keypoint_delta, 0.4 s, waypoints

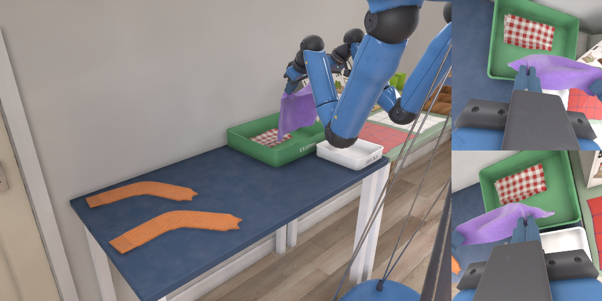R 366 349 1427, -46 80 38, 80 18 58, 5. L 234 350 1330, -22 80 55, 80 -18 58, 4. Base. Camera 1477, -2 41 91, 100 4 0

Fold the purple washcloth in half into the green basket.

R497501503505502502498500497 L498500504496503496503501501 B500500500
